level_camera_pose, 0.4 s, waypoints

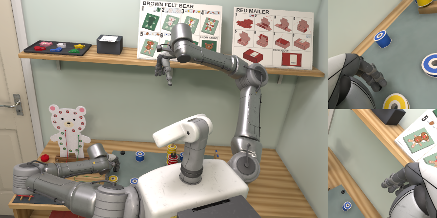R 27 426 1125, 0 100 0, -37 0 93, 104, tips 9 -10 133, 25 112 135, 7 113 135, -11 113 131. L -207 997 1153, 1 100 1, -33 1 -94, 64, tips 12 -11 134, 26 -91 136, 7 -91 135, -11 -43 71. Base. Camera 1058, 3 46 89, 100 -7 0
R507606531500600500463500593104t500500500i500500500m500500500r500500500 L448749538501600501467501406064t500500500i500500500m500500500r500500500 B500500500

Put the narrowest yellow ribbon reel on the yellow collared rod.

L449756538501600501467501406064r500499499
